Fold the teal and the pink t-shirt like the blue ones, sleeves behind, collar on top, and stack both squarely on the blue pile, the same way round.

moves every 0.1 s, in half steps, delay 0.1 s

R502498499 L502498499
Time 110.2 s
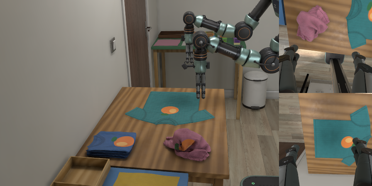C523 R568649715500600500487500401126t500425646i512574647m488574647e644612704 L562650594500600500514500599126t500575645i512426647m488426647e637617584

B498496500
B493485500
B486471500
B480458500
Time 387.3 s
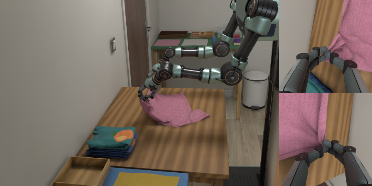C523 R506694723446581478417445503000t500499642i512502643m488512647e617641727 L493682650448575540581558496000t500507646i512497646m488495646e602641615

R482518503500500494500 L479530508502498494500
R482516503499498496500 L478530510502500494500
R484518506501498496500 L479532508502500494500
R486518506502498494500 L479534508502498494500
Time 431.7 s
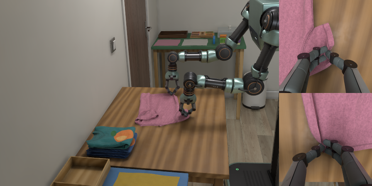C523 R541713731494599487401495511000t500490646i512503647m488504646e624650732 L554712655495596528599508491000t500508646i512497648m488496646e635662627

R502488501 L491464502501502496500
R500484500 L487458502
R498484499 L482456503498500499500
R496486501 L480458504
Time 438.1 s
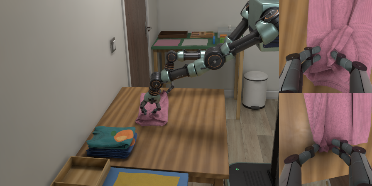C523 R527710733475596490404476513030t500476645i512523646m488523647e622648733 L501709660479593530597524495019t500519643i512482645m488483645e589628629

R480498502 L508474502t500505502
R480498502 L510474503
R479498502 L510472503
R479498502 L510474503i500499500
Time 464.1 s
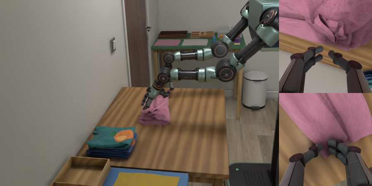C523 R531712731488599491424497565012t500485646i512513646m488514647e617644731 L496701662451584522493521403012t500515646i512486647m488486646e602643632

L502524499
L502526501
L502524501500500500500
L502524499
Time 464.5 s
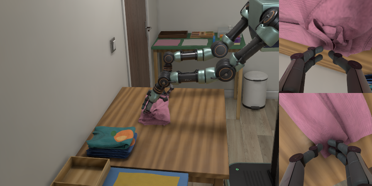C523 R531712731488599491424497565012t500485646i512513646m488514647e617644731 L496707662450584522493521402012t500515646i512486647m488486646e601642632

L502520499
L502516499
L502510501
Rt500499500
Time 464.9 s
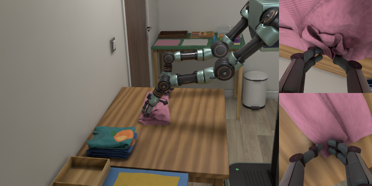C523 R531712731488599491424497565012t500485646i512513646m488514647e617644731 L496711662450584522493521402012t500515646i512486647m488486646e600641632

L504504499
Rm500501500
hold
R504502501500498500500
R501502502500496500500 L509502497502498494500
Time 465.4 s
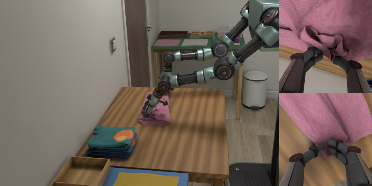C523 R531712731488599491424497565012t500485645i512513646m488514647e617644731 L495712662450584522493521402011t500514645i512486647m488486646e599640632

R497502503501492502500 L516502494503496490500
R494502505503490505500 L524502490503492484500i500499499
R494502505503486505500 L533502487504488480500
R494502507502480507500 L541500483506484475500t500502500
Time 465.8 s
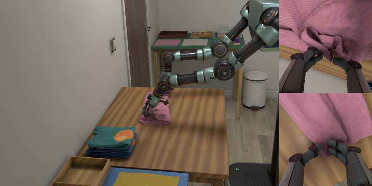C523 R530712731486599491420494560012t500484646i512513646m488514646e617644732 L498711661456587521498523403011t500514645i512486646m488486646e600641631

R493502508504476507500t500501500 L548500481506482473500
R491502508506476508500 L549500481507482471500t500503501
R492502506504478507500 L549500483506482473500t500503501
R491502503504476507500 L551500484506480475500t500501500m500501499
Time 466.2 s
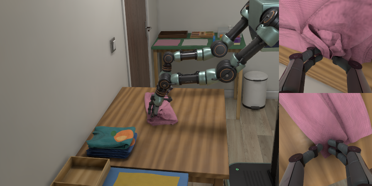C523 R528712732483598491412489547012t500485645i512513646m488514647e617643732 L507711657469593521515526405011t500514645i512485646m488486646e603644629

R491502502504476507500 L553502485505480476500t500496499i500503499m500504499
R492500500504476507500t500499500m500499500 L552502486504480478500t500495499m500504499
R492500498506476508500 L552502486504480478500t500495499i500504499m500504499
R491502495506478508500 L550500488504480480500t500498500
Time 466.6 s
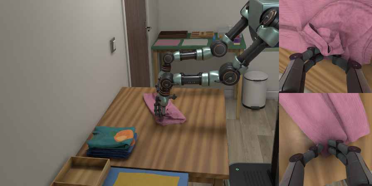C523 R525712732480597490406484531011t500486645i512513646m488514647e616643733 L518712655481596521532526409004t500510643i512487645m488489645e608648628

R492502491504478507500t500499501 L550498488503480482500t500501500i500501500m500501500
R495500490504478507500 L551498490505480483500t500502501i500500501
R495500490504478507500t500498501 L550498492505480485500t500503501m500499501
R495500488504478507500t500498501 L550500494505480485500i500499501
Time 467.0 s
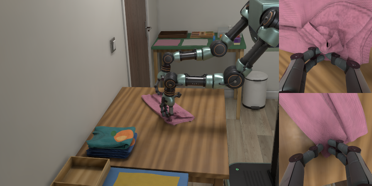C523 R523712731476597490404478516010t500486645i512513646m488514647e616643732 L528712652490597522548524416003t500509643i512488646m488490645e614653626

R495500488503480505500t500497501 L547500495504482487500
R496502486503480505500 L547500495504482487500t500502501
R496502484503480505500 L550500494504482487500m500499500
R497502482503480505500 L549500496503482489500t500503501i500499500
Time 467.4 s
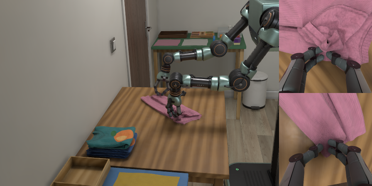C523 R522711728474596489403474501011t500485645i512513646m488514647e616643731 L538712652496597524561521424004t500510644i512488646m488490646e620656625

R499502481501480502500 L549502496505482489500
R499502481499480502500t500497502 L549502498507482490500
R500502479499480504500 L549502496507480490500
R500502479501480504500 L549502498507482490500
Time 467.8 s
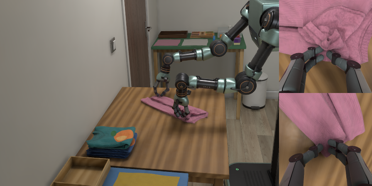C523 R521711725474595486405472487011t500486645i512513646m488514647e615642730 L548712651500596528572519434005t500511644i512487646m488489646e628660623

R503502478499480504500 L549502498507482490500m500499501
R504502478499480504500t500496501 L546502499507482490500
R504502478499482504500 L546502501507484490500
R505502476498482506500t500496501 L546502501507484490500
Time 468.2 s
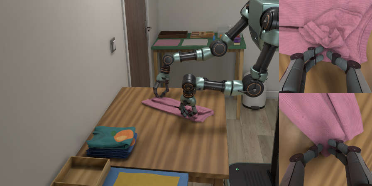C523 R521711721473595482408469474011t500486646i512513646m488514647e615642729 L558712651503594533582517445006t500511644i512487646m488488646e636662620

R508502475496482505500 L548502500508484488500
R509502476497482503500 L546502501506484487500t500502501
R508502475497482503500 L546502501505484489500
R508502475497482503500 L545502503505484489500
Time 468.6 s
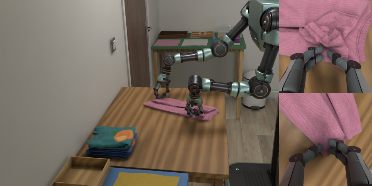C523 R521711716473594477413466463012t500485646i512513646m488514647e616643728 L567712652506592538589513456007t500512644i512487646m488488647e644664618

R509502476495482503500 L545502503508486488500
R512502474496482501500 L545502503508486488500
R512502474496482501500 L543502503505486489500
R512502474496482501500 L543502504505486489500
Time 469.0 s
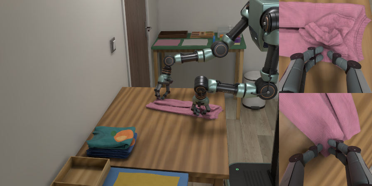C523 R523711711475592471419464454012t500485646i512513646m488514647e616643727 L576712653508590544594508466008t500513645i512487646m488488647e651665616

R514502475495482503500 L543502504505486489500
R514502473495482503500 L543502504503486489500
R516502474495482503500 L544502505503486489500
R518504476496484501500 L540502506505488489500
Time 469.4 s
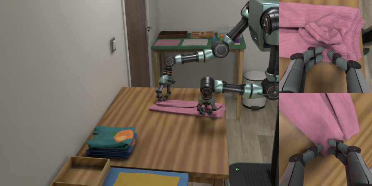C523 R525711706477591466426461445012t500485646i512513646m488514647e617643726 L584711654510588547597502476008t500513645i512487646m488488647e659665615

R521502479496488499500 L537502503505492491500
R524502484494492498500 L532502499504496495500
R528502492493494496500 L530502497505498497500
R528502498493496496500 L526502495505500497500
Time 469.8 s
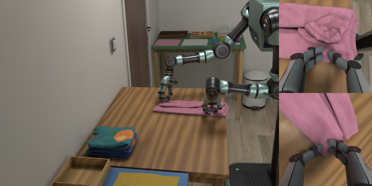C523 R528711702480590461431459441012t500485645i512513646m488514647e619645725 L591711654511585551598498481008t500513645i512487646m488488647e664664613

R523502499493498496500 L522504496
R520502498 L516504496502500499500
R515504498497498497500 L511504497
hold
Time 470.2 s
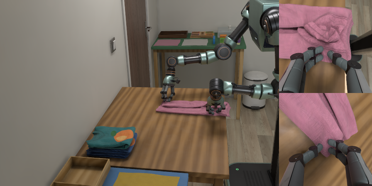C523 R532711702482589457430458442011t500485645i512513646m488514647e621647726 L595711654512584553598498481008t500513645i512487646m488488647e667664611

R506502500 L504504499
hold
hold
R504494501t500492501i500504500m500504500 L501492498
R504486501t500482501i500512500m500512500 L499482498t500508502i500492502m500493502
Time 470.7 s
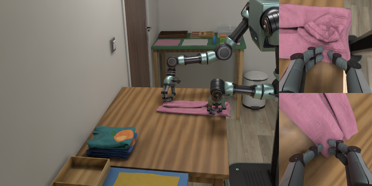C523 R533711702483589457430458441011t500485645i512514646m488514647e621647726 L596711653512584553598498482008t500513645i512487646m488488647e668664610

R504474499t500472499i500520500m500520500 L494468498t500525503i500476502m500476502
R504466499t500464497i500524500m500524500 L490458497t500532501i500472501m500468500
R502464501498504499500t500469497i500527500m500527500 L489456497t500529499i500471499m500474499
R502468501497506497500t500487500i500520500 L486460498499502502500t500519498i500480498m500480498
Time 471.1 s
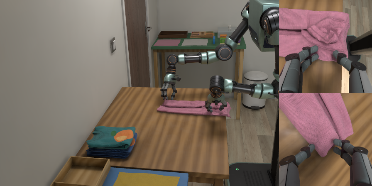C523 R533706702483589457430458442064t500453645i512534647m488534647e622648725 L594704653512584553598498481056t500538647i512465648m488464648e665664609

R502476499494512492500t500499501 L482472503499506502500
R504486499491518487500t500505502 L481484507499508504500
R504492499489522486500 L481492509497506503500
R506492500489522486500t500502500m500501500 L482494511497506503500
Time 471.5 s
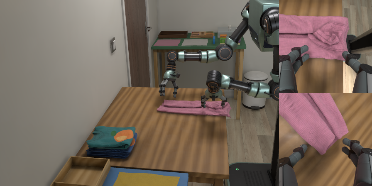C523 R533702701485588454422461451086t500447646i512550647m488550647e622648726 L590699653512585552597499478084t500551646i512450646m488450647e660665612

R511492499489522486500 L479494513497506503500
R511494497489524486500 L477494514497508503500
R511496497489524486500 L475496513496508505500
R512496495489522486500 L474496515496506505500
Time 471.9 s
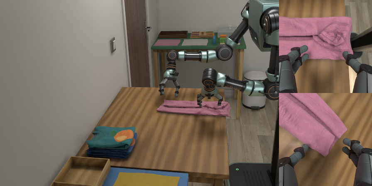C523 R535701701486586450411466468084t500449645i512550647m488550647e623649726 L586699656513586549596501473084t500551646i512450646m488450647e655665617

R514496496490522484500 L474496517497506503500
R514496496490522484500 L470494518497508503500
R512496495489522486500 L470496516497508503500
R512496495489522486500 L470496516496506505500
